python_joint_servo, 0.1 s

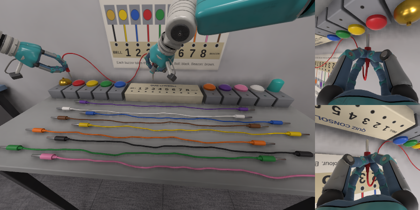R joints 79 25 -80 78 43 -50 18, 619 14 138, 64 32 -70, 16 84 53, 5, tips 0 -3 119, 6 0 121, 0 15 121, -15 0 121. L joints 60 66 -69 63 132 -37 -100, 645 400 135, 57 -49 -66, 8 83 -55, 5, tips 0 4 121, 6 0 121, 0 -14 121, -15 0 121. Torso joints 429. Base. Head 0 35. Camera 165 0 279, 82 0 -57, 0 -100 0
right.servo_j([1.377, 0.437, -1.391, 1.368, 0.748, -0.866, 0.308])
right.gripper.move(0.005)
right.move_thumb(0.000, -0.003, 0.119)
right.move_index(0.006, 0.000, 0.121)
right.move_middle(0.000, 0.015, 0.121)
right.move_ring(-0.015, 0.000, 0.121)
left.servo_j([1.042, 1.153, -1.206, 1.108, 2.301, -0.648, -1.750])
left.gripper.move(0.005)
left.move_thumb(0.000, 0.004, 0.121)
left.move_index(0.006, 0.000, 0.121)
left.move_middle(0.000, -0.014, 0.121)
left.move_ring(-0.015, 0.000, 0.121)
torso.move(0.429)
base.move(0.000, 0.000, 0.000)
head.move(0.001, 0.610)

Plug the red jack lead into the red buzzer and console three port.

right.servo_j([1.348, 0.439, -1.418, 1.416, 0.681, -0.875, 0.378])
right.gripper.move(0.000)
right.move_thumb(0.000, 0.008, 0.111)
right.move_index(-0.017, 0.000, 0.104)
right.move_middle(0.000, -0.008, 0.107)
right.move_ring(0.008, 0.000, 0.107)
left.servo_j([0.984, 1.178, -1.195, 1.171, 2.301, -0.601, -1.764])
left.gripper.move(0.000)
left.move_thumb(0.000, -0.011, 0.110)
left.move_index(-0.017, 0.000, 0.104)
left.move_middle(-0.001, 0.009, 0.106)
left.move_ring(0.008, 0.001, 0.106)
torso.move(0.428)
